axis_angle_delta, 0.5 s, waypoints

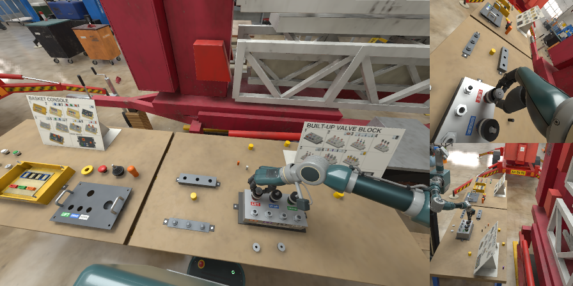R 390 -116 146, 0 0 -100, 15 99 0, 19, tips 14 29 124, 24 63 125, 6 63 124, -10 41 57, -22 41 52. Base. Camera 129 10 699, 64 13 -76, 19 -98 0

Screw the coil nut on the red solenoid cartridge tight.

position: -0.2 0.1 0.1; rotation: -0.02 -0.02 1.00 16.4; gripper: 2.2; thumb: 0.0 -0.1 0.0; index: 0.1 0.1 0.0; middle: 0.0 0.2 0.1; ring: 0.0 -0.1 0.0; little: 0.0 -0.1 0.0
base: 0.0 0.0 0.0
